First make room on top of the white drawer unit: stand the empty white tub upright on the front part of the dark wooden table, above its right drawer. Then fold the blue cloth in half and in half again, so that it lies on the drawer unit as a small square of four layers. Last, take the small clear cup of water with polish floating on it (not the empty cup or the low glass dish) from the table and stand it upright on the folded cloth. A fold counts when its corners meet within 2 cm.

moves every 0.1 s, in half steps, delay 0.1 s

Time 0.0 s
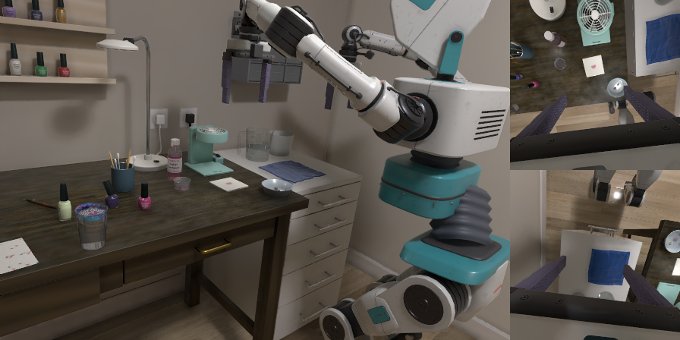C518 R586545602500600500424500435128e660489601 L496537527500600500576500565128e519489457

hold
R497508508503500503500
R494520522508498508500
R488538542513496514500
R482556564520496522500
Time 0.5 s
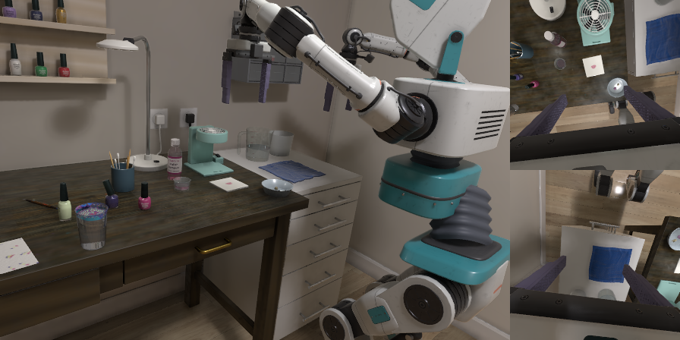C518 R584548606496600504425500434128e661490602 L496537527500600500576500565128e519489457

R477572582525494528500
R471580593531492532500
R468584599535492535500e552546524
R468584599534492538500e551550522
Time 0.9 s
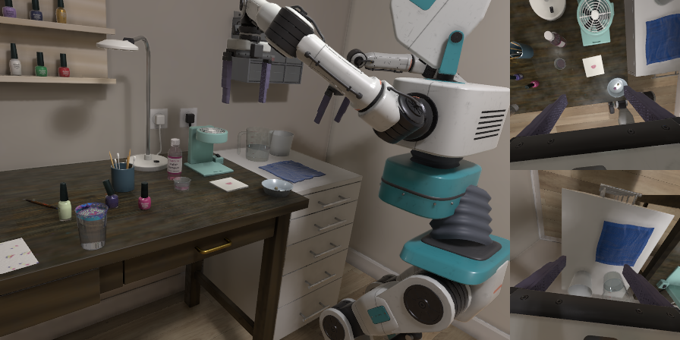C518 R579564624474594524428498430128e670498607 L496537527500600500576500565128e519489457

R468582599534492538500
R468580599536492537500
R461576595536492537500
R453568594534492538500
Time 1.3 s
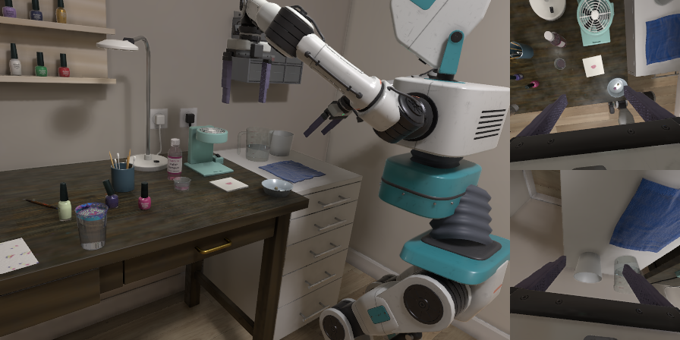C518 R572582646448574543434497425128e679511612 L496537527500600500576500565128e519488457

R445558585532492534500
R440546572529492531500
R443530551524494525500e477620492
R459518531516496517500e497622482
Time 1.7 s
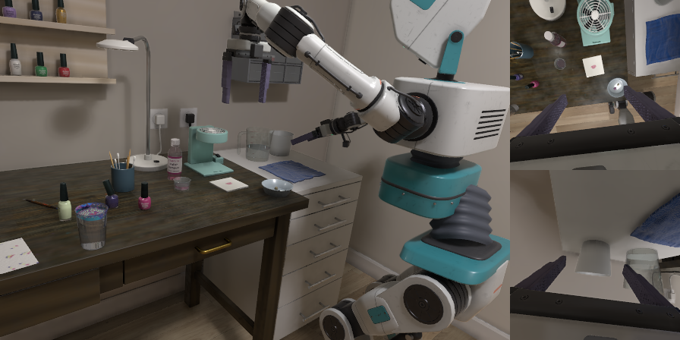C518 R559594663430549552439499420128e676531613 L496537527500600500576500565128e519488457

R478510525509500511500e500616474
R493504518e502572480
R502502510503502501500e503524492
hold
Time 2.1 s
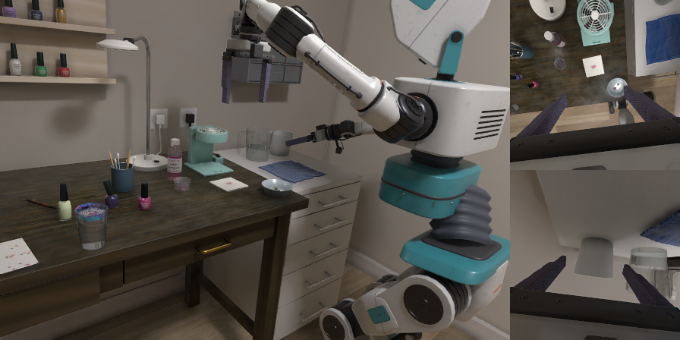C518 R555596667427541554440500420128e675553609 L496537527500600500576500565128e519488457

hold
R488504507
R476508515
R465508524
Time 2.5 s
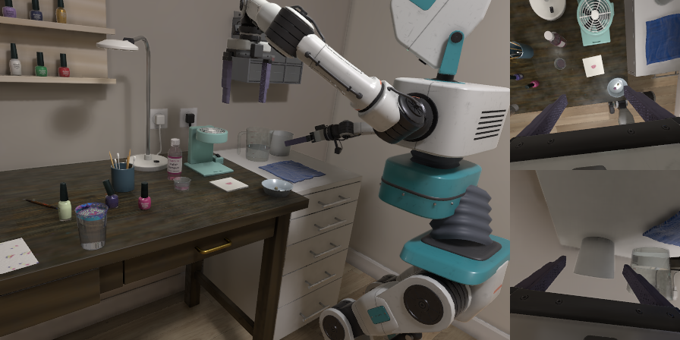C518 R553597668427541555440500420128e673553609 L496537527500600500576500565128e519489457

R459510531
R460510528
R466508523
R472506521
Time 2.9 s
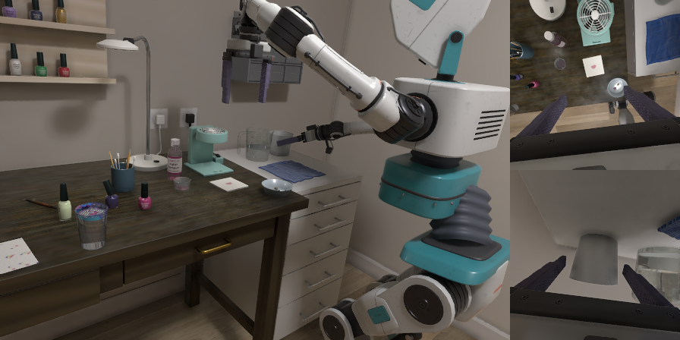C518 R545599674427541555440500420128e662553608 L496537527500600500576500565128e519489457

R472504521
R476504519
R480500515
R489500509
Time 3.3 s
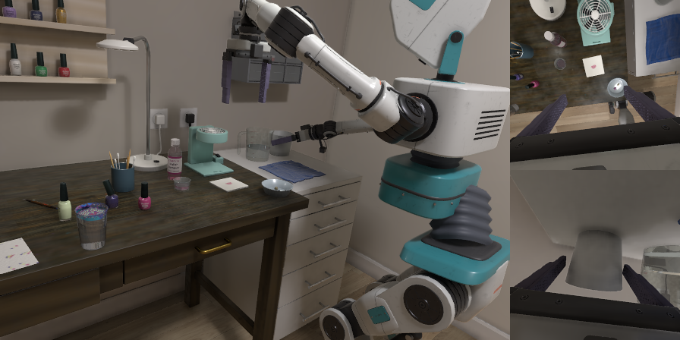C518 R539600679427541555440500420128e651550606 L496537527500600500576500565128e519489457

hold
hold
hold
hold
R502500499500500500497
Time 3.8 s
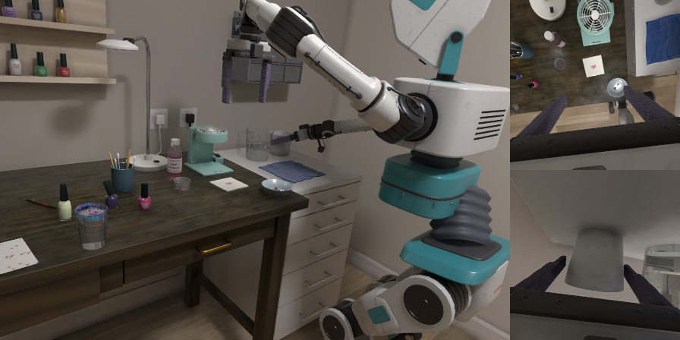C518 R538600679427541555440500420128e648549605 L496537527500600500576500565128e519489457

hold
hold
R500500500500500500496
hold
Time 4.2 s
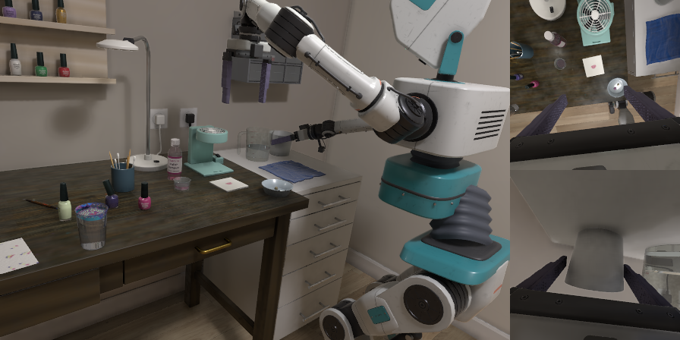C518 R538600679427541555440500420124e648549605 L496537527500600500576500565128e519489457

R500500500500500500497
hold
R500500500500500500497
hold
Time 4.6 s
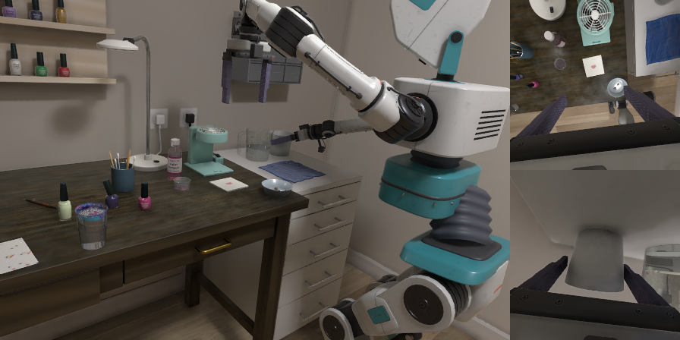C518 R538600679427541555440500420118e648549605 L496537527500600500576500565128e519489457

R500500500500500500497
hold
R500500500500500500497
hold
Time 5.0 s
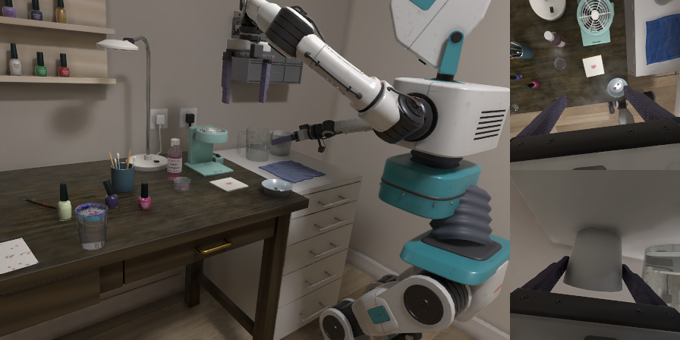C518 R538600679427541555440500420113e648549605 L496537527500600500576500565128e519489457

R500500500500500500497
hold
hold
R500500500500500500497
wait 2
R507486495
R517468484
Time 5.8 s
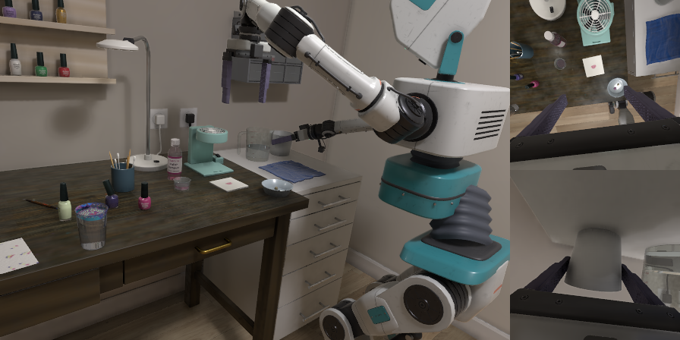C518 R538600679427541555440500420110e648549605 L496537527500600500576500565128e519489457

R531454467501494502500
R542448447501486502500
R547444421498480501500
R543446397498476501500
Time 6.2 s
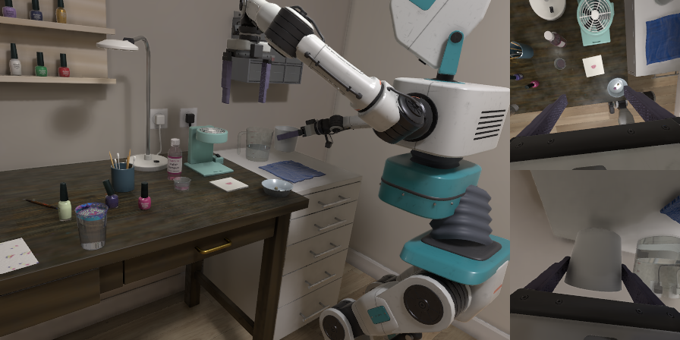C518 R545591672424540552444500417110e664547610 L496537527500600500576500565128e519489457

R519460378500472500500
R491478367500472500500
R469490363500472500500
R459498365500474500500
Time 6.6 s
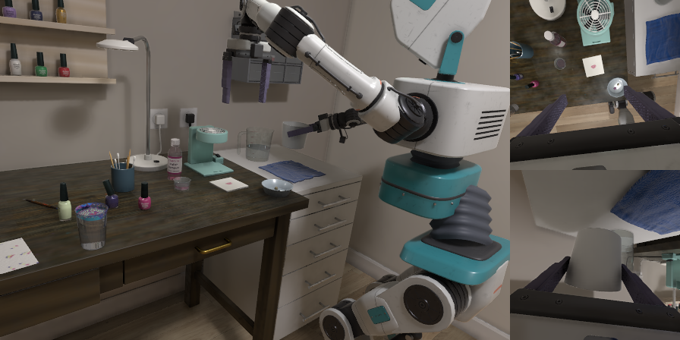C518 R549582647416540537460500408110e679542612 L496537527500600500576500565128e519489457

R453500366500474500500
R453500366497476499500e462502499
R456500367499476498500e455500497
R456500367500474500500e452506495
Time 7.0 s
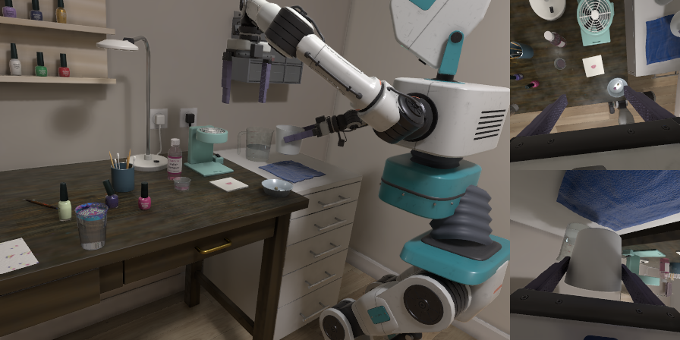C518 R540581617411541520478500402110e674543612 L496537527500600500576500565128e519489457

R456502367498474501500e449510492
R456500369500476500500e441506489
R456500369500476500500
R455500369500476500500
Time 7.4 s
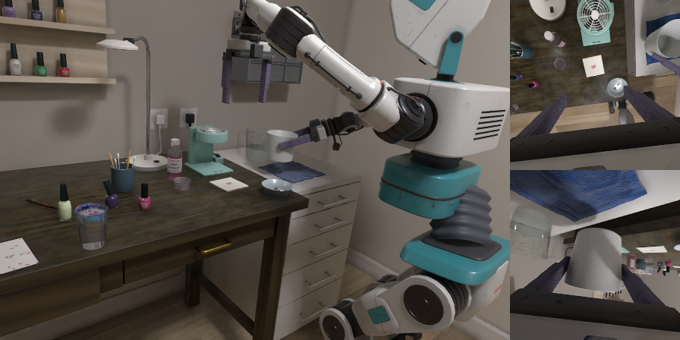C518 R530581587409541503497500400110e662545610 L496537527500600500576500565128e519489457

R455502369500476500500
R455498369500476500500
R453498372500476500500
R453498372500476500500
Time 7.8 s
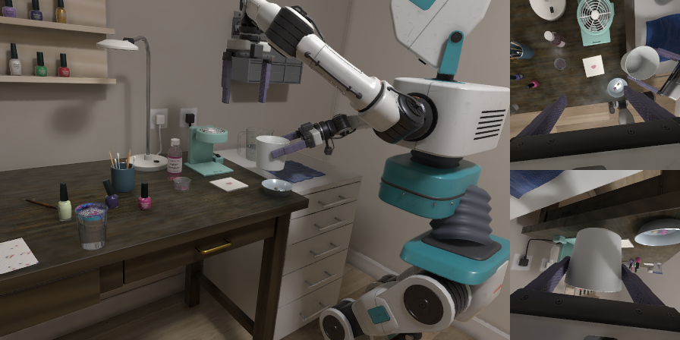C518 R519581558410541486515500401110e645546604 L496537527500600500576500565128e519489457

R452500373500476500500
R452500373498476501500
R456500377498478501500
R458504387500480500500
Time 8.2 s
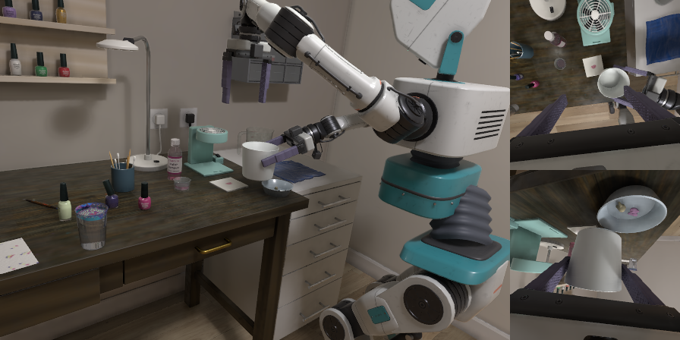C518 R509581529414541470533500406110e627544593 L496537527500600500576500565128e519489457

R466514412500484500500
R478526440500488500500
R490536467
R496540486
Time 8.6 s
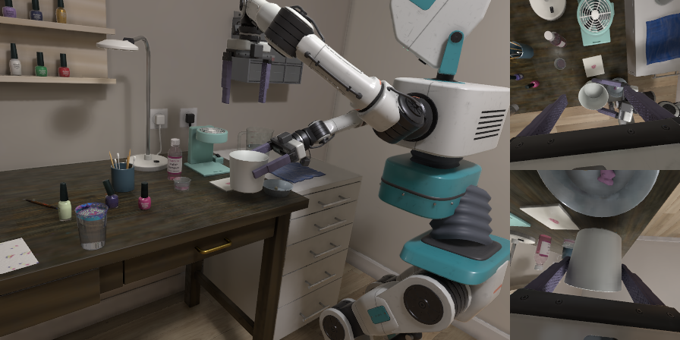C518 R501585509418541459545500411110e615542581 L496537527500600500576500565128e519489457

R498536496
R500524500
R500512500
hold
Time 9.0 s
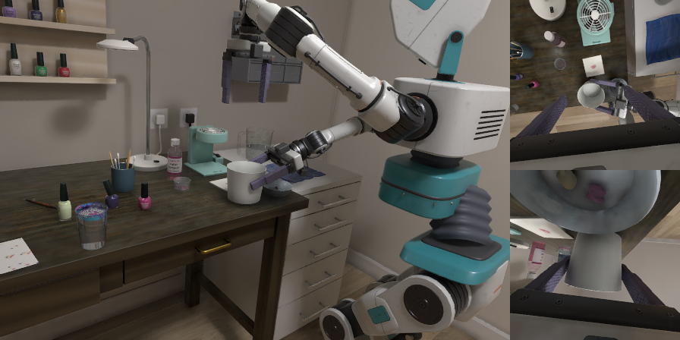C518 R501592507419541459545500411110e615548578 L496537527500600500576500565128e519489457

hold
R501502502500500500518
hold
hold
hold
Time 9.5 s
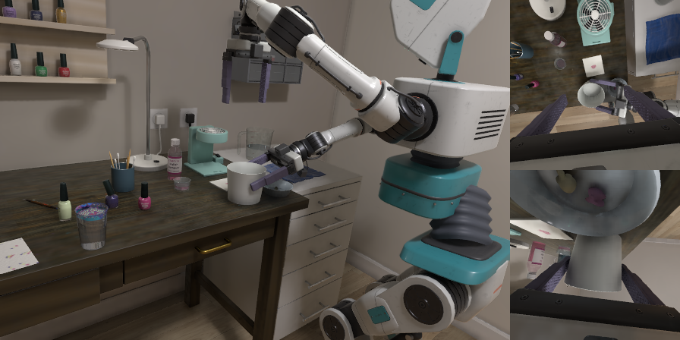C518 R501592507418540459545500411110e615548578 L496537527500600500576500565128e519489457

hold
hold
hold
hold
R517494508 L500500500500500500460
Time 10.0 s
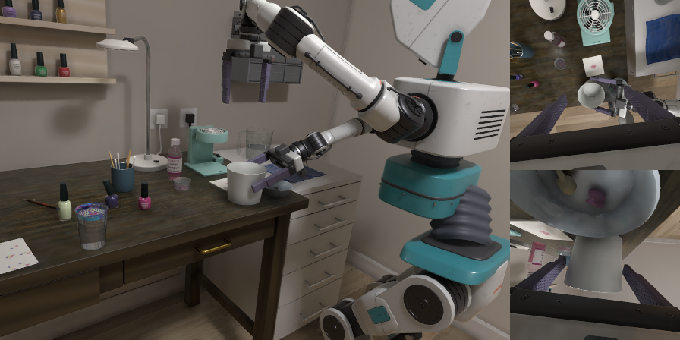C518 R501593507418541459545500411128e615549578 L496537527500600500576500565128e519489457

R536488517 L500500500500500500460
R553476527 L500500500500500500460
R567464534499502498500 L500500500500500500460
R576452550494508496500 L500500500500500500460
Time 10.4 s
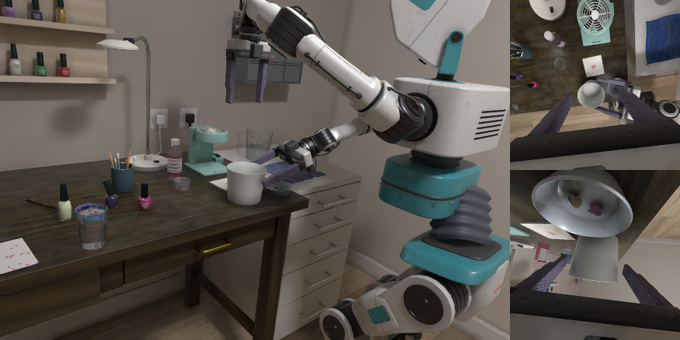C518 R510589512418541459545500411128e621549585 L496537527500600500576500565092e519489457

R578448564488518492500 L500500500500500500460
R566466572481530486500 L500500500500500500469
R551488572475540482500
R541500569472544481500
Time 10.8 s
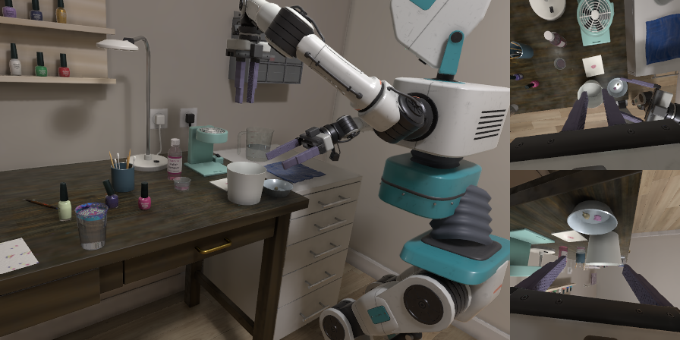C518 R525580526415543469528487405128e636549598 L496537527500600500576499565032e519489457

R536502567472544480500
R535502566472544480500
R536504563472544480500 L501502502
R536504563472546481500 L510508509500494500500
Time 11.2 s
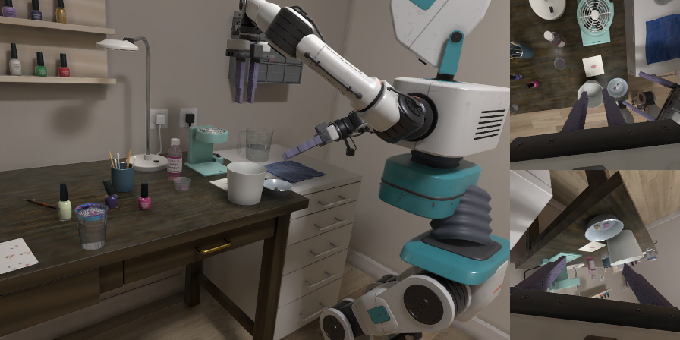C518 R534580541415552488492465407128e644555601 L496537527500600500576499565032e519489457

R536504563472546481500 L521520517499484498500
R537504560472544480500 L532534528500474496500
R536504558473542479500 L541546539499464494500
R539504560474544481500 L551556548499456492500
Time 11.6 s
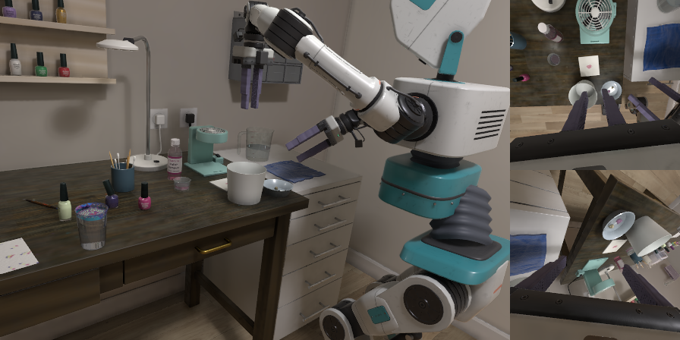C518 R542581555423563504456450426128e648557601 L502543532502600500565498576032e518489459

R540506561474544481500 L559560555501452491500e502502534
R539508560472544481500 L561562556501450491500e502504534
R541506559472544481500 L561562554500448489500e501508537
R542510558473544479500 L559564555502448488500e501508539
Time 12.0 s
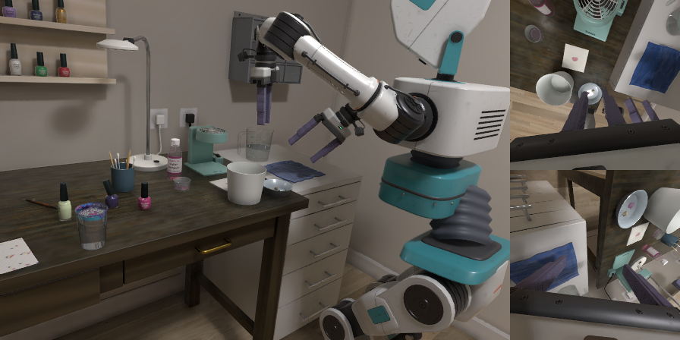C518 R551582568436576513428446457128e650557603 L515556543509600501533496594032e518490467

R541512561473544479500 L559564555502450490500
R543512560474544481500 L559562557501450491500
R544514557474544481500 L559562557501448491500
R542516558472544481500 L559562557501448491500
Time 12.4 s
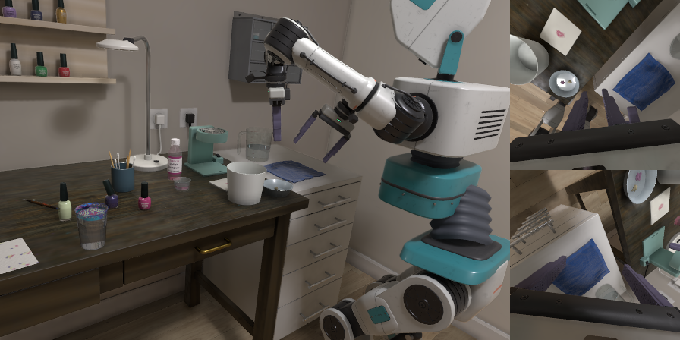C518 R561585581454587515411454496128e652556604 L528571556515599506494495600032e519492477

R542518558472544481500 L559564557501448491500e513512551
R543520555474542481500 L560564559501448491500e519510553
R543522553474542481500e519478514 L558562558502450490500e519512553
R543522553473544479500e520476515 L550556550502456490500e515518546
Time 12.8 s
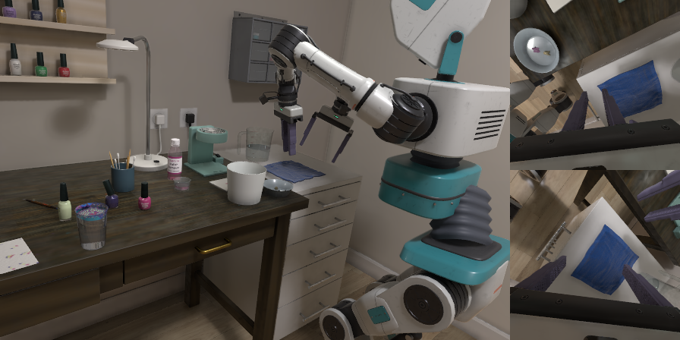C518 R570589594471595508411470535128e655556605 L541585569518598512456497590032e522495488

R540522552474544481500e516480513 L542546543501462493500e507528536
R535524546475538482500e517482510 L531534530500472496500
R529520537478534485500e511488506 L520520522501482497500
R523514527484526489500 L509510511
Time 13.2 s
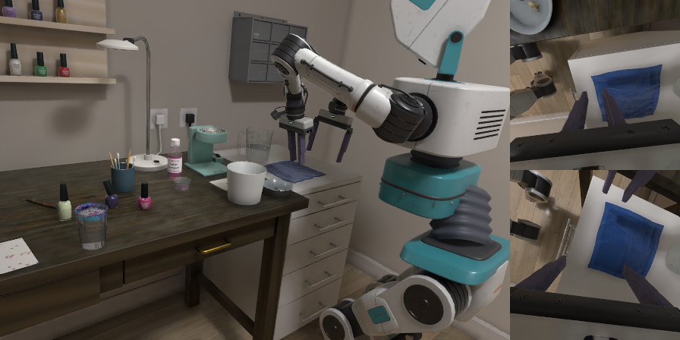C518 R579594605486599495424493565128e659550608 L550594577519597516434500575032e525500497

R514510518491516495500 L501504502502498499500
R508504508497506497500
L500498500
R498500501
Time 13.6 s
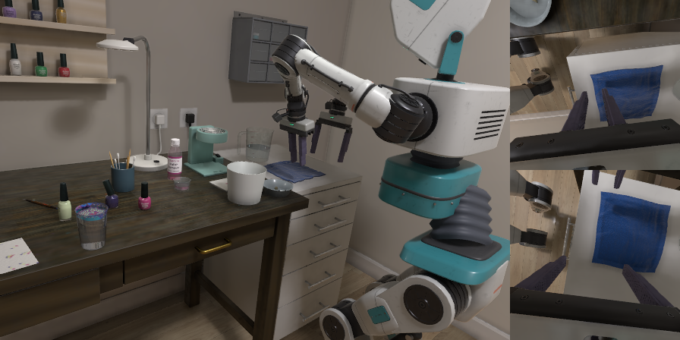C518 R582596608490599490431500573128e660550608 L550595578519597518432500574032e525500498

hold
R500502500502500499460 L500502500
R500514500500500500460 L498514501
R500528500500500500460 L498528501
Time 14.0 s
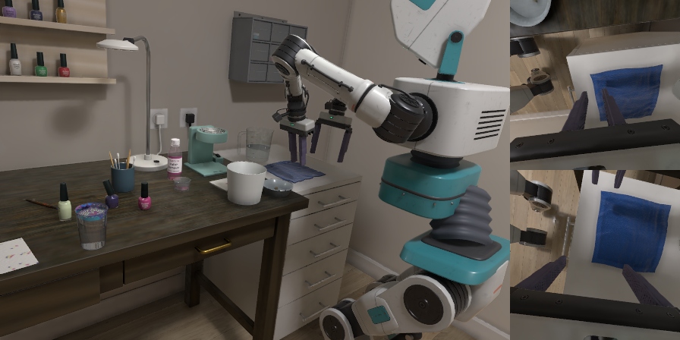C518 R581596608490599490431500573128e660550608 L551596578519597518433500574032e525500498

R498540501 L498540501
R498546501500500500460 L496546502
R500546500500500500460 L498546501
R500542500500500500460 L498540501
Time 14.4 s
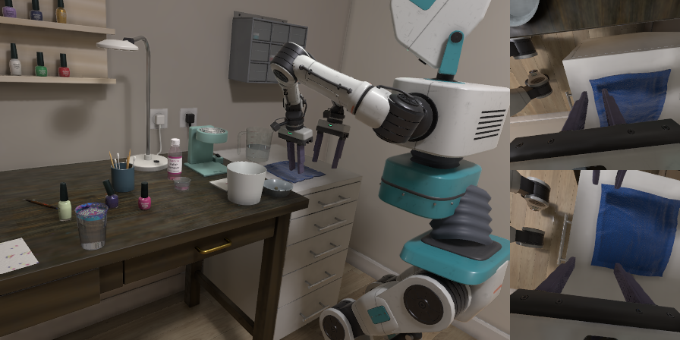C518 R581605608490599490431500573088e661553607 L550605578519597517433500574032e525505500

R500532500501500502460 L498532501500500500500
R500526500501500502460 L500526500
R500522500500500500479 L500522500e494524501
R500518500 L500518500e490528498
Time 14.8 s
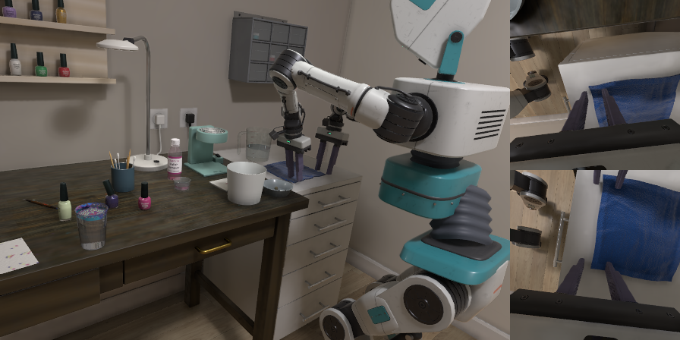C518 R581612608489599490431500573044e662557606 L550612579519597517433500574032e525509502

R500510500 L500510500e496514500
hold
hold
hold
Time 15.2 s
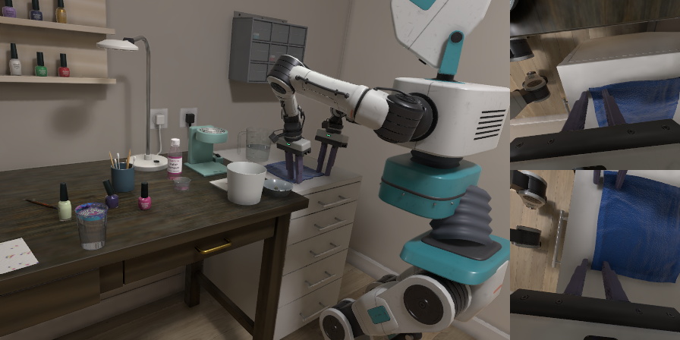C518 R581614608490599490431500573032e662558606 L550614579519597517433500574032e523513502

hold
hold
R500500500500500500468 L500500500500500500468
hold
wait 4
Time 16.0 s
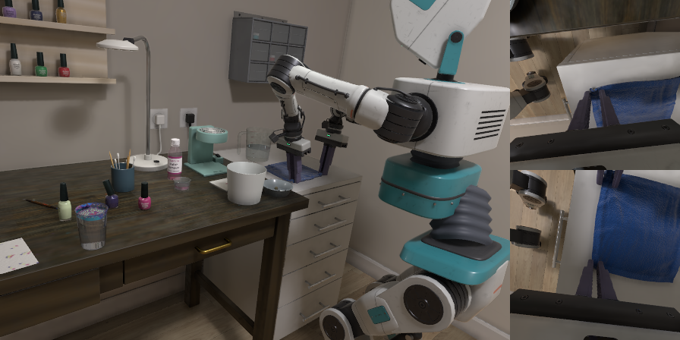C518 R581614608490599490431500573003e662558606 L550613579519597517433500574009e524513502

hold
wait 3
R508490494 L508490494
R520480487 L520480487
R536478478 L536478478
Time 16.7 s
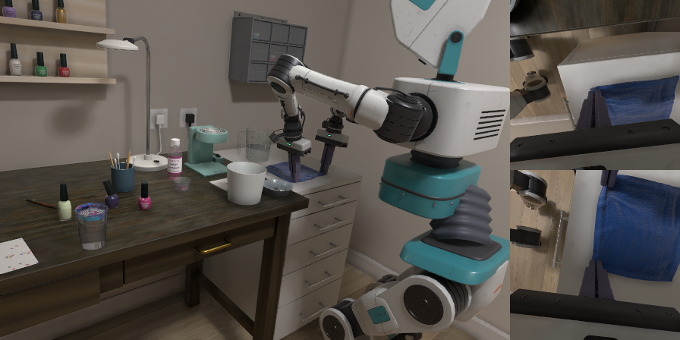C518 R582613607490599490431500573002e663557606 L551613578519597517433500574003e523512502

R550484470 L548484470
R557488465 L555488465
R555490465 L555490465
R543494473 L545492472
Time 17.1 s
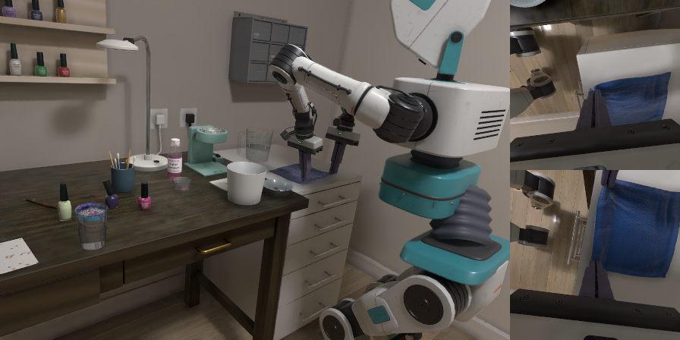C518 R592609601489599491431499573002e673557608 L560609572519597518433499574003e524505500

R530496483 L531494480
R516498491 L516498491
L506500498
hold
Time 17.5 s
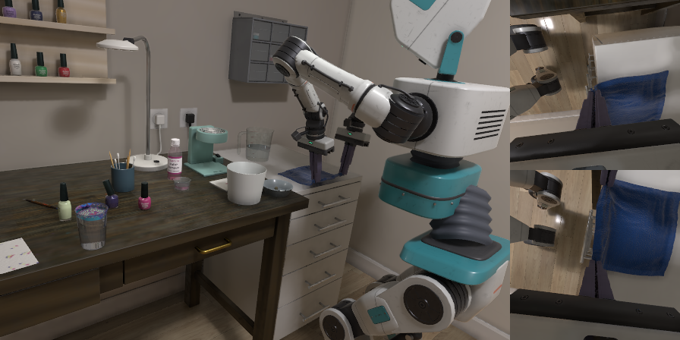C518 R599608597489599490431500573002e679557608 L568607568519597518433500574003e526501500

R500500500
hold
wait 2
R491488510 L491488510e502494499
R481474521500502500500 L483474521501500497500
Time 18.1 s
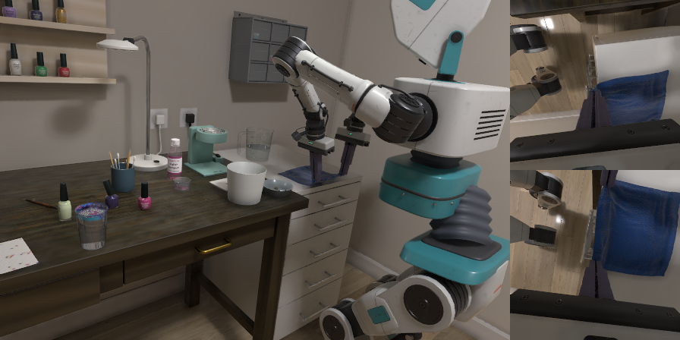C518 R599608597490599490431500573002e679557608 L568608568519597517433500574003e526501500

R471464534 L474464535
R462458547501502502500 L463458546503500497500
R455460557499502503500 L457460556505502496500
R451470558499502503500 L454470559505502496500
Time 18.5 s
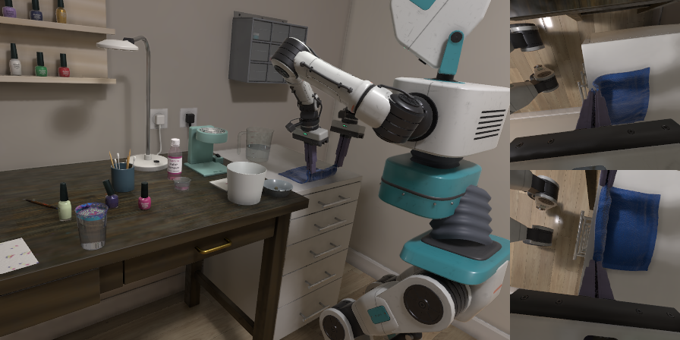C518 R593601604489599490432500573002e673553609 L562600575521596518433500574003e525502499

R449490559501502502500 L449492559503500497500
R447510558501504502500 L448512557504500498500
R452528551 L454528550504500498500
R461538541501502502500 L463536540504500498500
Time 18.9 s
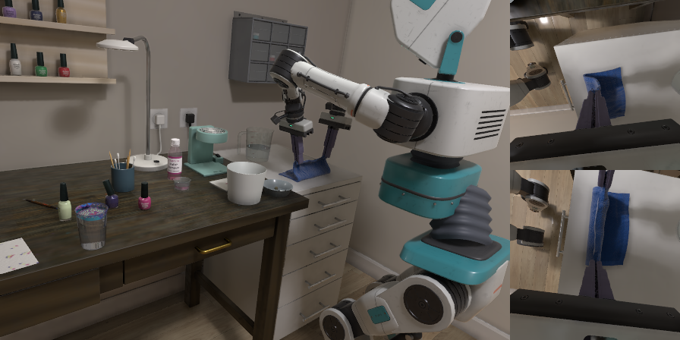C518 R582598617488599488434501575002e661549609 L551598588524595520434501575003e525510503

R471540530 L471538530504500498500
R477538523 L478536525
R484534518 L484534518
R488528514501500502500 L488528512
